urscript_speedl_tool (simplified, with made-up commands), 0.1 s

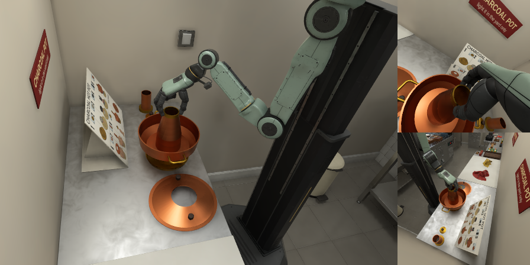R -15 679 944, 0 100 0, -99 0 -16, 57, tips 20 18 149, 31 94 151, 8 95 150, -14 51 68. Camera 942, 9 63 77, 99 -14 0

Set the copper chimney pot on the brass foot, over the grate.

speedl(in_tool([-0.002, -0.002, 0.023, 0.00, 0.00, 0.00]), a=5)
rq_move(161)
set_thumb([0.000, 0.000, 0.000])
set_index([0.000, 0.000, 0.000])
set_middle([0.000, 0.000, 0.000])
set_ring([0.000, 0.000, 0.000])
